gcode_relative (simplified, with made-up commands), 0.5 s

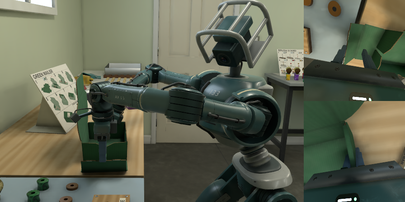R 528 -173 23, 46 0 -89, 0 -100 1, 9. L 510 161 74, 1 -5 -100, 1 -100 5, 48. Base. Camera 462 1113 481, -11 -97 -23, -99 11 2

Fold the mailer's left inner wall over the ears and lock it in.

T1 G91 G1 X0.0 Y0.0 Z0.0 A0.0 B0.0 C0.0 S0.0
T2 G91 G1 X-0.4 Y86.2 Z0.8 A-2.7 B0.1 C0.1 S45.7
M100 (base) 0.0 -0.3 -0.1
